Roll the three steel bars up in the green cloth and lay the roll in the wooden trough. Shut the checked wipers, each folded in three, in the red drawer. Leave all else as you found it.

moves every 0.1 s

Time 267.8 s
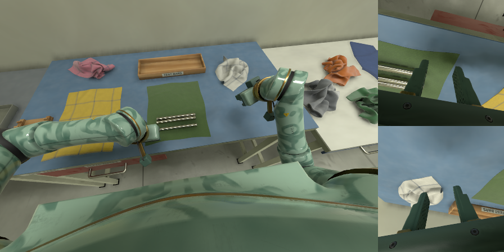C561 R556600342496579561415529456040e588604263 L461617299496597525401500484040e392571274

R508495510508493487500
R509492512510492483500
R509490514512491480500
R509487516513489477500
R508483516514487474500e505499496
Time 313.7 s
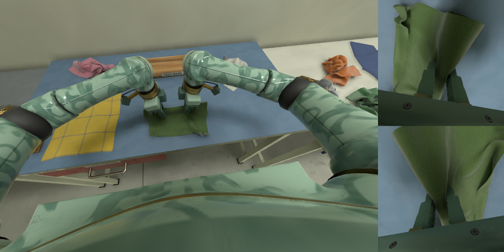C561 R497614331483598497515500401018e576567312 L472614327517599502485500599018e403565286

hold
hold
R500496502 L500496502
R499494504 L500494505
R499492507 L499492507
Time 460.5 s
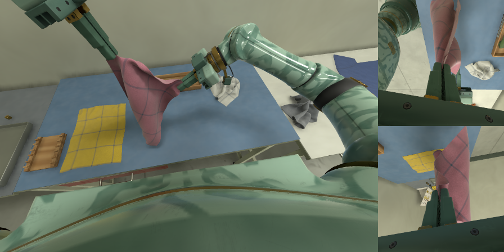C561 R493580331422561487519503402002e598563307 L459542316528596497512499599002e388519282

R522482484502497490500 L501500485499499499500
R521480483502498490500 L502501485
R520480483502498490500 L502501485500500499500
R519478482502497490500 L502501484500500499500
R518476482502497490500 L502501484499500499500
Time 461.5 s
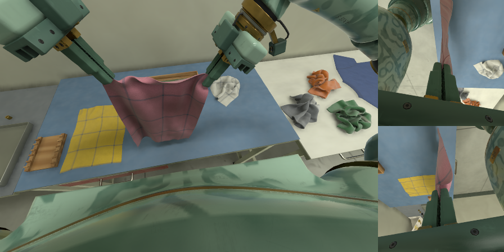C561 R510556311451586488529502404002e605534308 L461544299532595497510500600002e382520277

R508475476502497488500 L502501481
R507476476502497488500 L502501481500500499500
R507478478502497489500 L503500483500500499500
R505483484502497491500 L502500487
R503489489501498494500 L501500491
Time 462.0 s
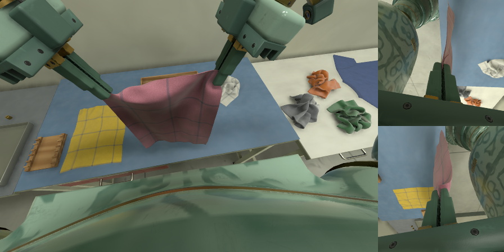C561 R514545301470595490534501406002e600517310 L462544291534594497509500600002e379520274

R502495494500499497500
R501498498
hold
hold
hold
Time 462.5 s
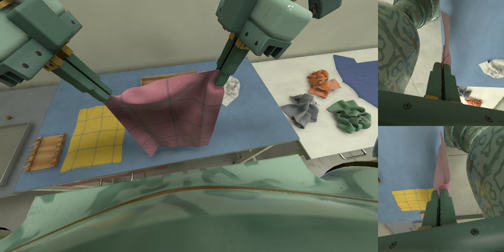C561 R514544299471595489534500406002e599514310 L462544290534594497509500600002e379520273

L500500499500500499500
hold
L500500500500500500500
hold
hold
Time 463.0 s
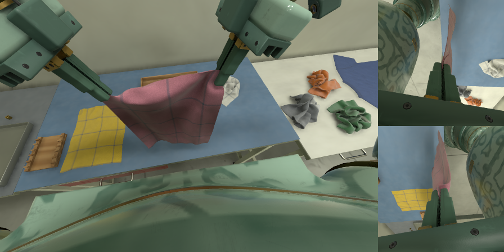C561 R514544299471595489534500406002e599514310 L462544291534594497509500600002e379520273

hold
L500499499
hold
hold
hold
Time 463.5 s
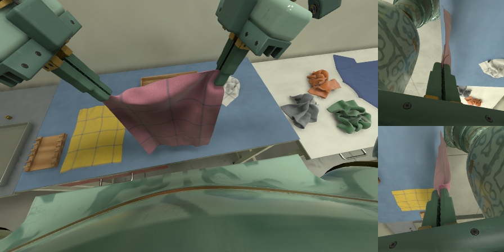C561 R514544299471595489534500406002e599514310 L462544290534594497509500600002e379520273

hold
hold
hold
hold
hold
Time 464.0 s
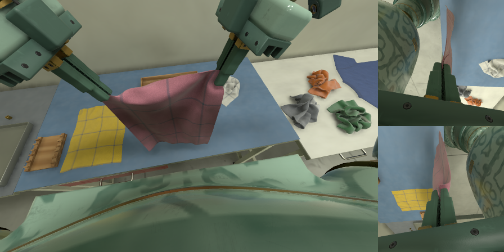C561 R514544299471595489534500406002e599514310 L462544290534594497509500600002e379520273

hold
hold
hold
hold
hold
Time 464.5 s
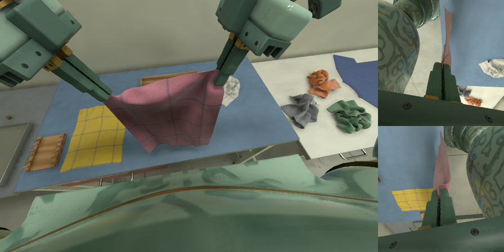C561 R514544299471595489534500406002e599514310 L462544290534594497509500600002e379520273

hold
hold
hold
hold
hold
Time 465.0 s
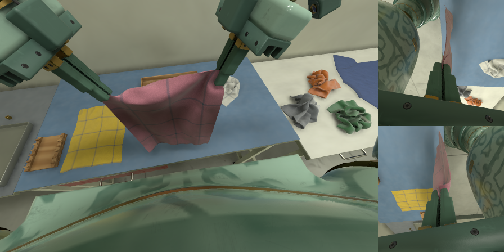C561 R514544299471595489534500406002e599514310 L462544290534594497509500600002e379520273

hold
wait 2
R500502500e501500499 L500503500e500502500
R500509500e502504499 L500509500e499506499
R500517501e502511500 L500517500e498510499
R500521501e502516501 L500521500e498513499
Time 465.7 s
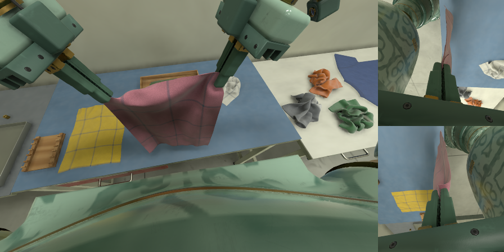C561 R514545299471595489534500406002e599514309 L462545290534594497509500600002e379521273

R500521500e501518502 L500522500e498516500
R500520500e501518502 L500520500e499517502
R500520500e501518503 L500519500e499518502
R500518499e500516503 L500517499e499516502
R500514499e500513502 L500514499e499512501
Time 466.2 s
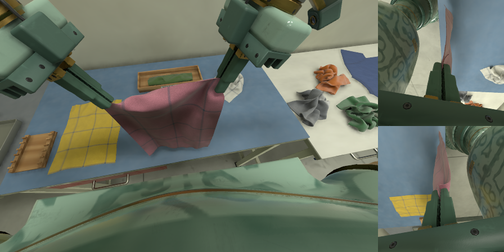C561 R514546297471595489534500406002e600513307 L462546287534594497509500600002e378519270

R501508498e500510501 L500509498e500509501
hold
R500499499
hold
L500500499
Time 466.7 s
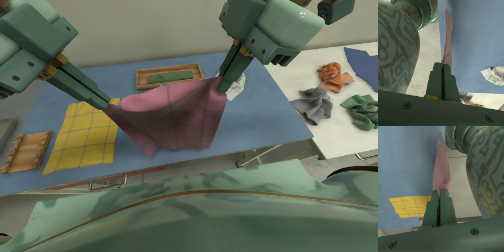C561 R515544295471595489534500406002e600511307 L463544286534594497509500600002e378516269

hold
hold
hold
hold
hold
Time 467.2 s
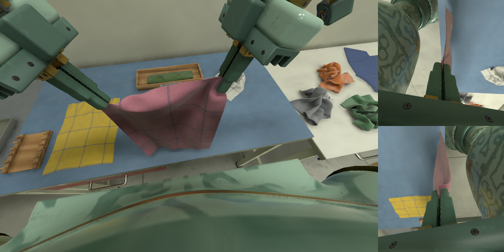C561 R515544295471595489534500406002e600511307 L463544286534594497509500600002e378516269

hold
hold
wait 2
R502501494 L502501494
R504503489 L503502488
R505505487 L503504486
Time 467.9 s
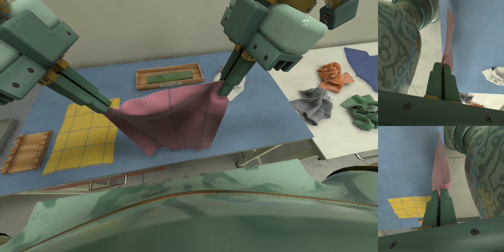C561 R515545293471595489534500406002e601511306 L463545284534594497509500600002e378516269

R504507489 L502505488
R501509498 L500508498
R499510508 L499510508
R497513518500501500500 L497513518500500501500
R496516524500502499500 L496516524
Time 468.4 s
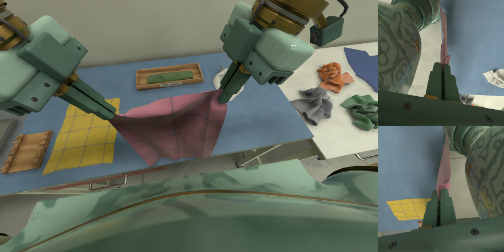C561 R516551294471595490534500406002e602515307 L463550285534594497509500600002e378519270

R495518526500502499500 L495519526500500501500
R495521527500503500500 L494521527501500502500
R495524528501503500500 L495524529
R495527530501503499500 L495528530501499502500
R494531532501503499500 L494532532
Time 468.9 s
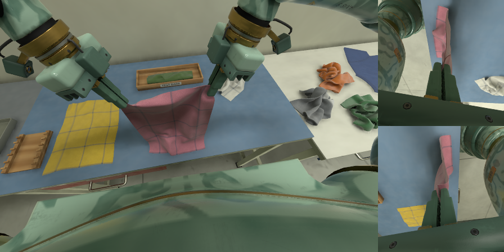C561 R513563310472596491529499404002e599524310 L460563300531595497508500600002e379529274

R494533534501503499500 L494534534501500502500
R494535535501503499500 L494535534501500502500
R494536536501503500500 L494535535501500502500
R494536535501503500500 L494536535501499502500
R493535535501504499500 L494536535501499502500
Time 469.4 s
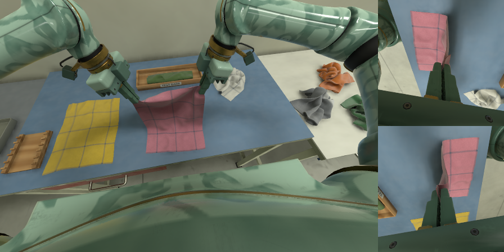C561 R510581327473596492524499403002e594537314 L457580318528596497508501600002e384541279

R493534535501504499500 L494535534501500502500
R494534534502503499500 L494534534501500502500
R494534535502504500500 L494535535501499502500
R493535536501504500500 L494536536502499502500
R493536537501504499500 L494536536502500502500
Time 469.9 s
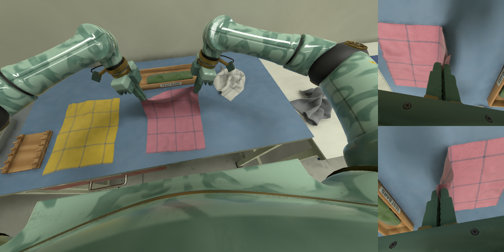C561 R506603348475597494517499401002e584549317 L453602339524597497507501600002e393552285

R493536536501504499500 L494535536501500502500
R494534534502504499500 L494534534501499502500
R494531532502503500500 L495532531502499502500
R494526528501502500500 L496527527502500502500
R495523523501502500500 L497522523
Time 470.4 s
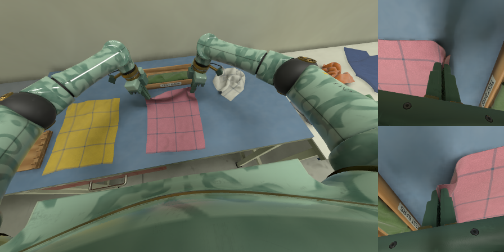C561 R503621366476597496512499401002e568558318 L450621356521598498507501600002e409560292

R496519520 L497518521
R496517518 L497517518
R496515516 L498515516
R497513514 L499513514
R498509510 L499509511
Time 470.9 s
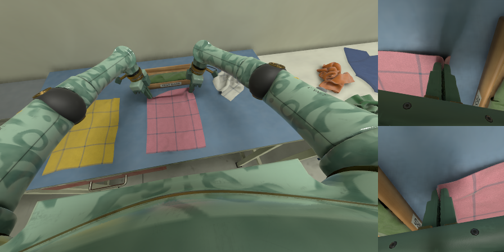C561 R502631374476597496511499401002e552561317 L449630365521598498507501600002e425561297

R498505506 L499505507e517498505
R499502503 L500501503
hold
hold
hold
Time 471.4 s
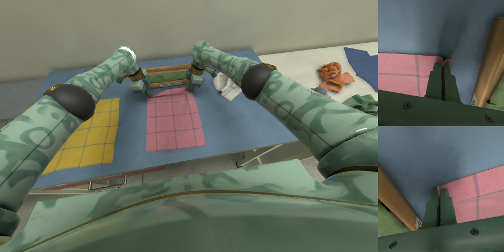C561 R501633377476597497511500401002e547560316 L448632367521598498507500600002e429560298

R500499500 L500502500501500501500
R500499500500500500506 L500503500502499501510
R500499501501500500500 L500503500502499500506
R499499501501500500508 L500502501502500500504
R500499500502500500500 L501499503502500500500
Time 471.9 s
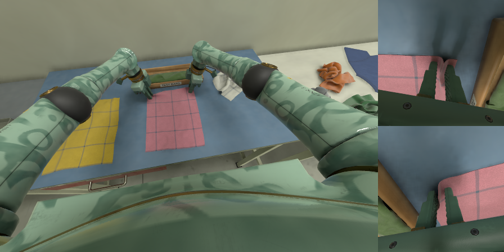C561 R501632377476597498511501401014e548560316 L448632368520598502507497600014e427561297

R500499501502500500507 L501499503502500500507
R500499501502500501500 L501499504503500501500
R499498502503500501503 L500500504503500501508
R500497502 L500500504502500500500
R499494503502500500500 L501500503502500500503
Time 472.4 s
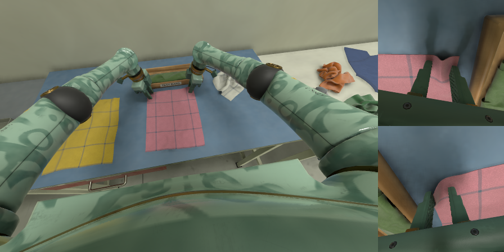C561 R501632378475597502510505401024e551561317 L448632370519598505507493600029e427561297

R499491504502500500500 L501497502502500500500
R499489504502500500500 L499494500502500500500
R499486504 L499486499503500500500
R500484503501500501503 L499479498
R500484501 L498477497502500501500
